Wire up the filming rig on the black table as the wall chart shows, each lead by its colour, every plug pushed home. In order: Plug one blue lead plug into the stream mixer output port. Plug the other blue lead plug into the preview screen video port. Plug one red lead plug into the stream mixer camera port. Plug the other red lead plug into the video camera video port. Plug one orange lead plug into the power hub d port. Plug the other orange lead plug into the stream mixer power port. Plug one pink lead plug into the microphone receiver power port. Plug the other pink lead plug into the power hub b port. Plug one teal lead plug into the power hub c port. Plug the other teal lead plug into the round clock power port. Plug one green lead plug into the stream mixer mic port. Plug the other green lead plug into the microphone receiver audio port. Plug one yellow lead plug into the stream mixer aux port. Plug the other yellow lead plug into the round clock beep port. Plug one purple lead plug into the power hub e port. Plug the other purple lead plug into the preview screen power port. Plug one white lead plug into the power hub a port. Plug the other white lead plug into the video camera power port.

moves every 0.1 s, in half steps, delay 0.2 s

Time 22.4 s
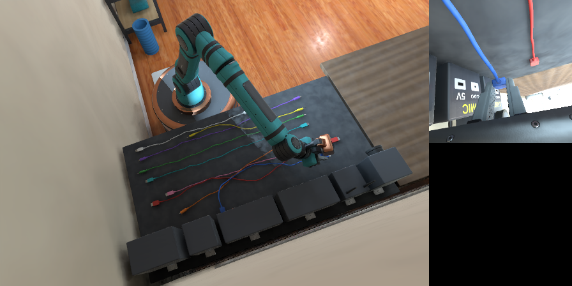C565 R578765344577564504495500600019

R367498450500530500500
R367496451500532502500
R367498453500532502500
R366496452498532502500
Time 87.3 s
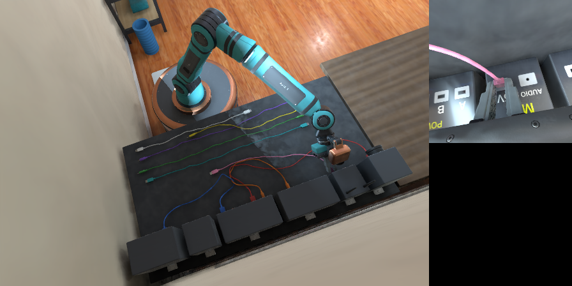C565 R589770331524565428595501532015

hold
R497496501
hold
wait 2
R499496502500500500513
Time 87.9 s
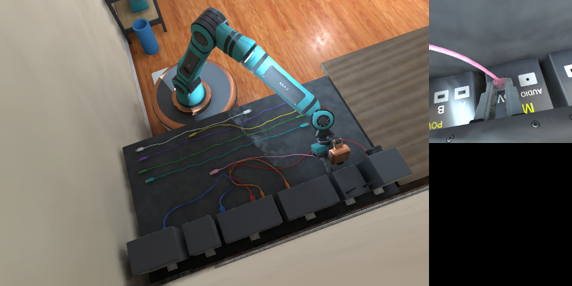C565 R589770331524565428595501532015

hold
hold
hold
hold
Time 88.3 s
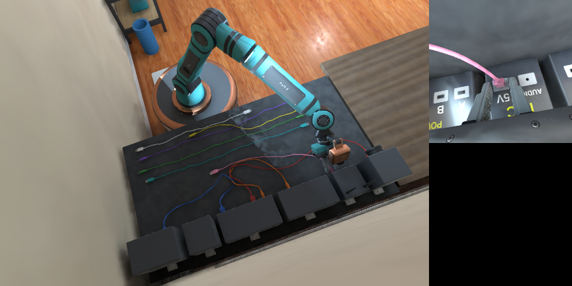C565 R589770331524565428595501532028

R495482509
R492464518
R480446521499504497500
R465440516498512499500
R441448507500524500500
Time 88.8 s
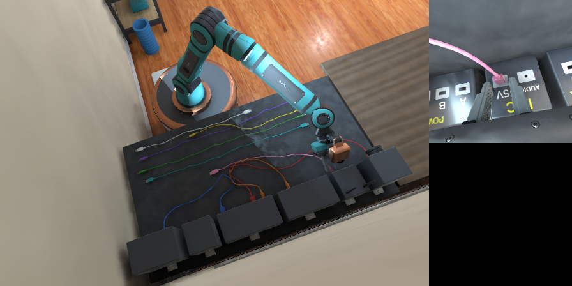C565 R588766333524565428595500532028

R415460502500534500500
R394474501500542500500
R383486502500546500500
R378490502500550500500
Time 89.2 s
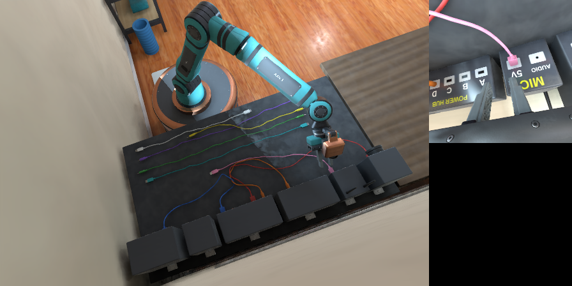C565 R576759333513564425599500516028

R377496504500550502500
R378492504500550502500
R378488507500550502500
R380482505500550502500
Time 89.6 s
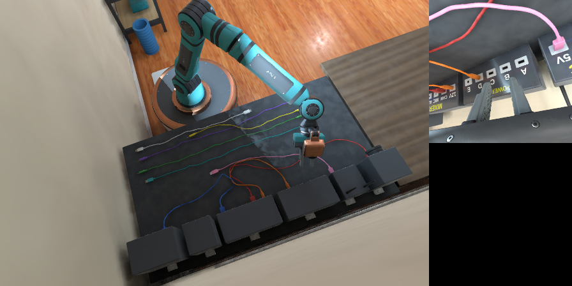C565 R554758334489565424599500485028

R379478506500550500500
R378476507498550500500
R379476509498550501500
R380476508501550502500
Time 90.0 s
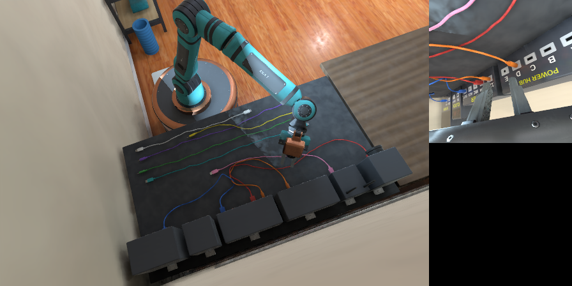C565 R534755334469564430591499459028

R379474509501550502500
R381474510501550502500
R381474511499550503500
R382476512500550500500
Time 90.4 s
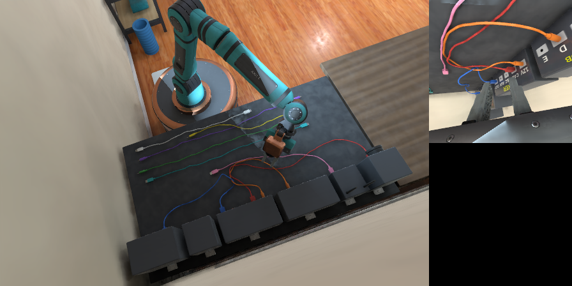C565 R517752335453565440578500438028

R382476510500550500500
R388476510500548500500
R399478510500544503500
R420482509500534503500
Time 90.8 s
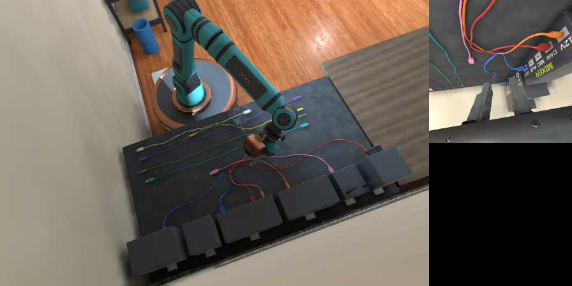C565 R498749337438565455558499419028

R443486509501524503500
R465490506500514500500
R484494505500508500500
hold
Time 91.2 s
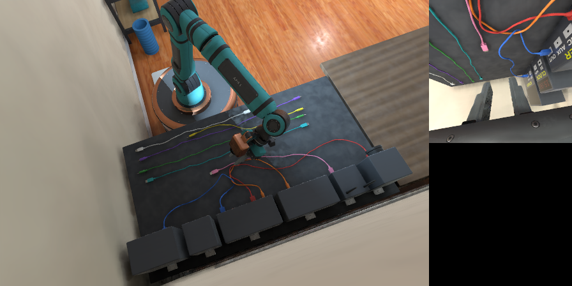C565 R487746338431564466544500410028

hold
hold
R480512500
R461530497
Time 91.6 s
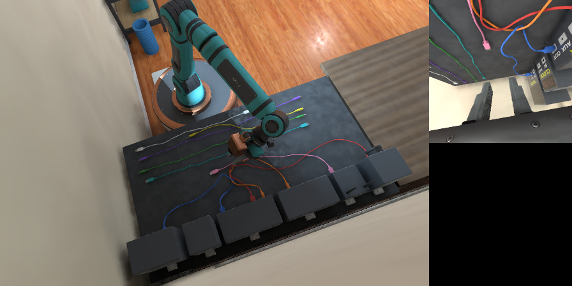C565 R486746338431564467543500410028

R436556494500502500500
R423572494
R421586494500504500500
R427588495
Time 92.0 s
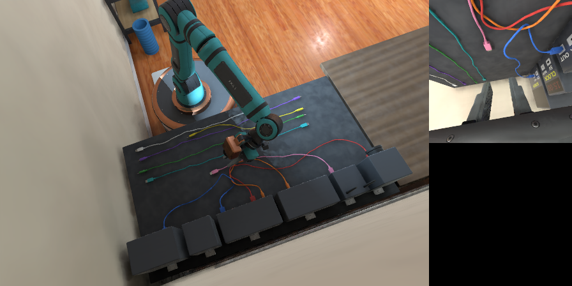C565 R478754337430564468542500409028

R444588496500504500500
R457584498
R473574501
R484562502
